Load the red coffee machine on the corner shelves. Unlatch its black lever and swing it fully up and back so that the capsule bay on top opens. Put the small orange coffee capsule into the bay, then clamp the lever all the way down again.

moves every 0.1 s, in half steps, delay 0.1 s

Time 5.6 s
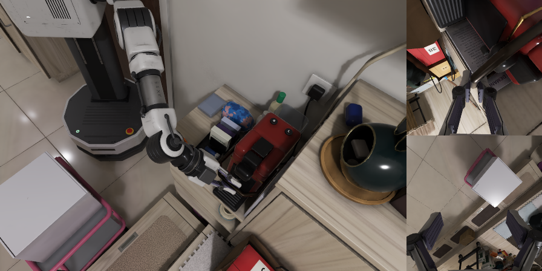C558 R312590346500600500600500505096e308533425 L529651305578559481556446562010e463597388

L499474506492500505500
L504450512486500512500
L511426521481500516500
L521416531476500521500
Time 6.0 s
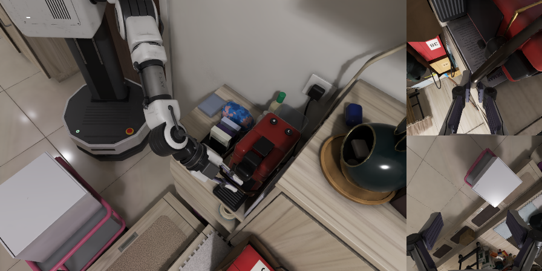C558 R312590346500600500600500505096e308533425 L530643307573564476560456567010e466586393

L531414542475500522500
L539420551474500524500
R498498503 L547430558474500524500
L550444560474500524500
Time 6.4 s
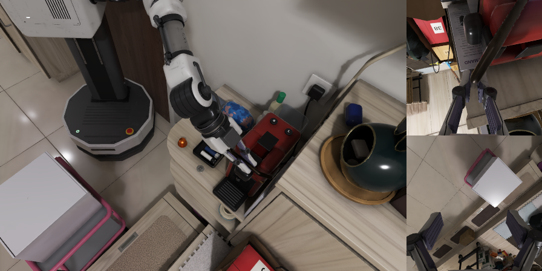C558 R312590346500600500600500505096e308533425 L537628315562569463566480572010e477570408

L548460559476500521500
L541472553481498516500
L530484539488498512500
L516490524494500506500
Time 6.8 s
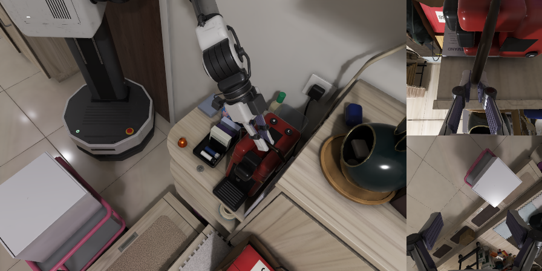C558 R312589346500600500600500505096e308533425 L546622324552571453567500574010e489565422

L504494512
hold
hold
hold
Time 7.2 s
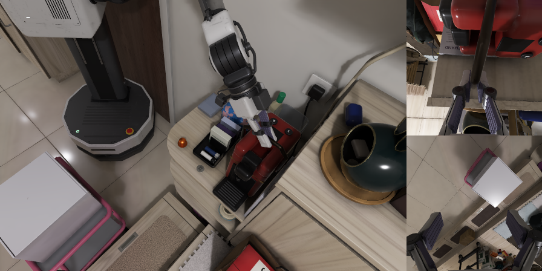C558 R312590346500600500600500505096e308533425 L547622325552571452568501574010e490565423

L500494507501500498531
hold
hold
hold
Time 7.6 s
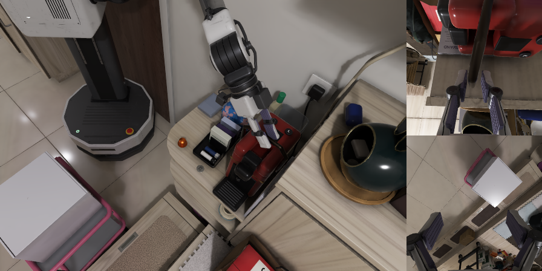C558 R312589346500600500600500505096e308533425 L547622326552571452567501574041e490564424

hold
L496498500
R496500502 L489488510499496502500
L477470523500494507500
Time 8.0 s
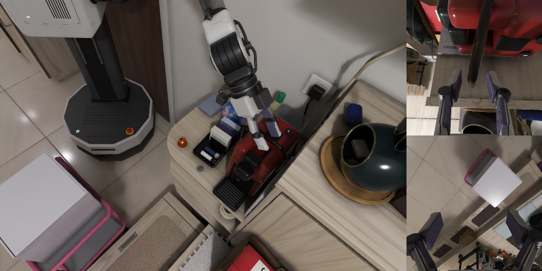C558 R312590346500600500600500505096e308533425 L547621326552571453567501574041e490564424

L461456537501488514500
L451458547504482524500
L445476553506476532500
L443500552508474537500
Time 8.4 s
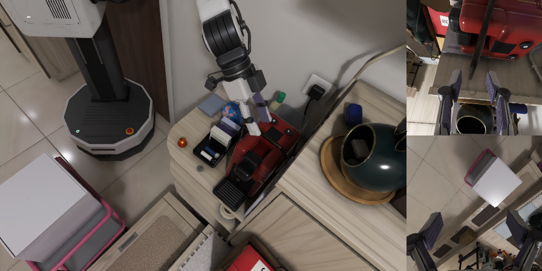C558 R312590346500600500600500505096e308533425 L538614334546579459557508581041e488557430

L439528552509472543500
L435552554513470548500
L433570553514468550500
L435580550515470549500
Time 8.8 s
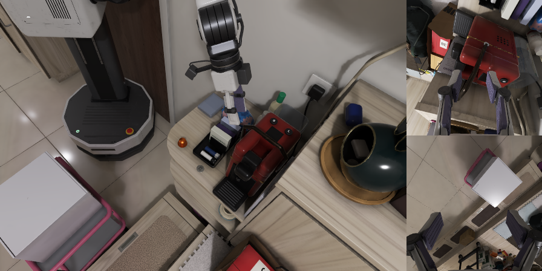C558 R312590346500600500600500505096e308533425 L527621343530591471539516591041e489555433

L437586546514472546500
L437590546514472546500
L440592546514472546500
L442590542514472546500
